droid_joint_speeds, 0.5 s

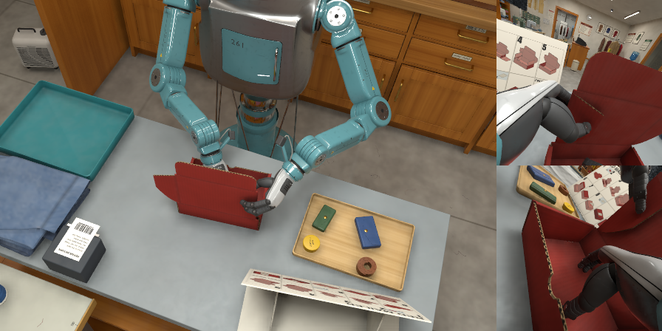R joints 52 2 -51 75 30 -65 7, 552 58 17, 1 1 -100, 73 68 2, 84, tips 15 -3 124, 21 96 125, 4 96 125. L joints 48 38 -37 95 51 -42 74, 634 143 171, 23 -83 -51, -95 -29 5, 12, tips 15 -28 123, 19 -54 123, 5 -57 123. Torso joints 281. Base. Camera 1305 332 1337, -55 -15 -82, -31 95 3

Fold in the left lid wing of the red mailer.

[0.00, 0.00, 0.00, 0.00, 0.00, 0.00, 0.00, 0.28, -0.002, -0.002, 0.000, 0.000, 0.000, 0.000, 0.000, 0.000, 0.000, -0.18, 0.14, 0.12, 0.17, -0.16, 0.06, 0.13, 0.31, 0.000, 0.060, 0.003, 0.004, -0.064, 0.003, 0.000, -0.058, 0.003, 0.000, 0.000, 0.000, 0.000]
